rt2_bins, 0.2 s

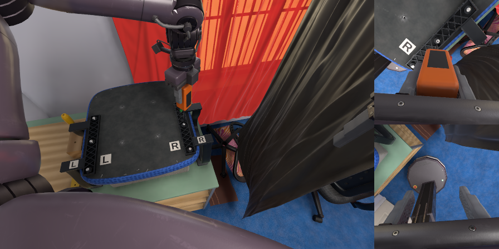R 322 -219 607, 0 0 -100, -17 -99 -1, 69. L 510 150 434, 0 0 -100, 93 -36 0, 42. Base. Head 17 55. Camera 125 21 846, 55 17 -82, 29 -96 0

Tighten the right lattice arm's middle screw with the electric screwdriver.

0 128 128 128 128 128 128 94 131 131 123 127 128 129 181 128 128 128 128 128
